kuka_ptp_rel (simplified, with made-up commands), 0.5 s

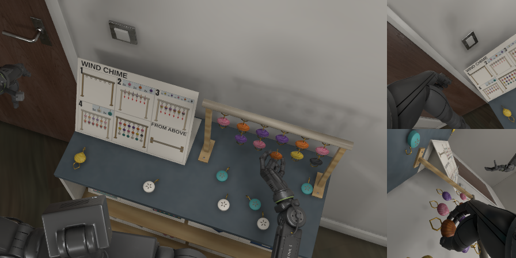R joints -17 45 15 96 -24 34 -5, 513 -422 951, 99 -17 -1, 17 95 26, 33, tips 13 16 104, 20 62 106, 5 62 105, -9 36 47, -18 35 43. L joints -10 124 33 107 108 -66 36, 477 308 1237, 0 0 -100, -100 0 0, 81, tips 13 10 103, 18 -89 104, 3 -90 105, -11 -90 102, -24 -88 86. Torso joints 722. Base. Camera -169 -264 2455, 44 7 -90, 15 -99 0

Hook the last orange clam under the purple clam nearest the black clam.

R: PTP_REL {A1 5.02, A2 0.55, A3 -3.55, A4 -4.07, A5 -0.06, A6 0.41, A7 0.78}
R: GRIP(18.6)
L: PTP_REL {A1 0.10, A2 -0.06, A3 -0.01, A4 0.07, A5 -0.02, A6 -0.06, A7 0.02}
